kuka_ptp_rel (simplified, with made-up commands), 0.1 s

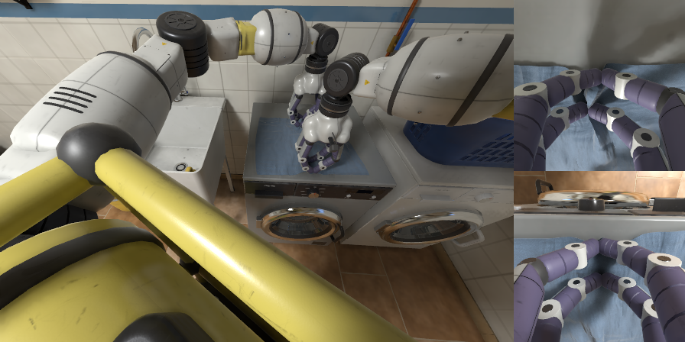R joints 107 2 -105 84 -71 78 136, 642 107 874, 0 0 -100, -53 85 0, 0, tips 29 -10 234, 29 9 235, -29 13 234, -29 -6 234. L joints 102 22 -107 62 -74 84 -21, 894 260 875, 0 0 -100, 52 -85 1, 0, tips 29 12 231, 29 -7 229, -29 -30 232, -29 -5 229. Torso joints 537. Camera 134 41 1396, 52 34 -78, 55 -84 0

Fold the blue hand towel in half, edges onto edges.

R: PTP_REL {A1 0.12, A2 0.00, A3 0.09, A4 0.01, A5 0.10, A6 0.11, A7 0.01}
L: PTP_REL {A1 0.01, A2 0.03, A3 0.00, A4 0.05, A5 -0.01, A6 0.00, A7 0.03}
L: SET_thumb({thumb_x 0.0, thumb_y -1.1, thumb_z -0.3})
L: SET_middle({middle_x 0.0, middle_y 1.3, middle_z -0.7})
